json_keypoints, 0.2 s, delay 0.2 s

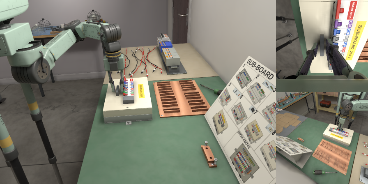R 565 43 88, 0 0 -100, 100 1 0, 24. Base. Camera 664 -850 527, -1 88 -47, 100 -3 -6
{"arm": {"points": [564.3, 43.1, 207.5, 542.6, 42.7, 87.4, 587.0, 43.0, 87.7]}, "base": [0.0, 0.0, 0.000]}

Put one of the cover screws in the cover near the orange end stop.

{"arm": {"points": [563.8, 43.2, 238.1, 542.2, 42.6, 118.0, 586.7, 43.0, 118.3]}, "base": [0.2, -0.1, 0.000]}
